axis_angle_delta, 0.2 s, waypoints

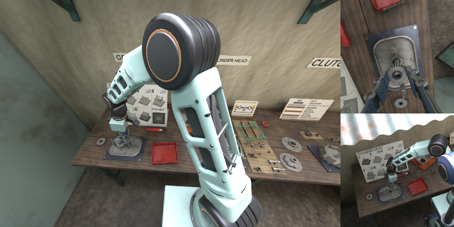R 331 413 130, 0 15 -99, -100 -4 0, 40. Base. Camera 0 139 685, 69 4 -73, 5 -100 0

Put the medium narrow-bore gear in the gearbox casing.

position: -0.1 0.0 -0.5; gripper: 0.1
base: 0.0 0.0 0.0
